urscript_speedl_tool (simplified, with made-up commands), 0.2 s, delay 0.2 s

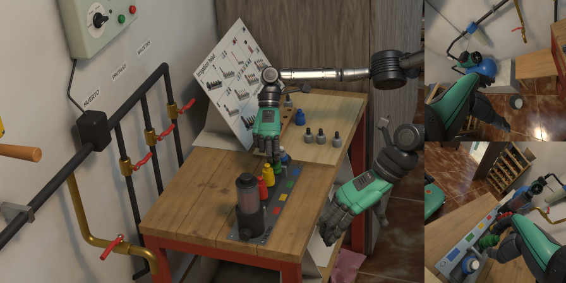R 52 1111 1631, -3 100 -1, -15 -1 -99, 32, tips 15 24 124, 24 70 125, 6 70 125, -10 40 66, -22 39 59. L 178 895 1040, 0 100 0, 99 0 15, 96, tips 15 12 123, 21 -106 124, 4 -106 125, -13 -107 122, -28 -104 102. Base. Camera 1970, -6 54 84, 99 11 0

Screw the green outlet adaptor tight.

right: speedl(in_tool([-0.001, 0.001, 0.002, -0.01, -0.02, 0.22]), a=5)
right: rq_move(228)
right: set_thumb([0.000, -0.021, 0.000])
right: set_index([-0.004, 0.028, 0.001])
right: set_middle([0.000, -0.012, 0.000])
right: set_ring([0.000, 0.000, 0.000])
right: set_little([0.000, 0.000, 0.000])
left: speedl(in_tool([0.000, 0.000, 0.000, 0.00, 0.00, 0.00]), a=5)
left: rq_move(0)
left: set_thumb([0.000, 0.000, 0.000])
left: set_index([0.000, 0.000, 0.000])
left: set_middle([0.000, 0.000, 0.000])
left: set_ring([0.000, 0.000, 0.000])
left: set_little([0.000, 0.000, 0.000])
set_base([0.000, 0.000, 0.00])
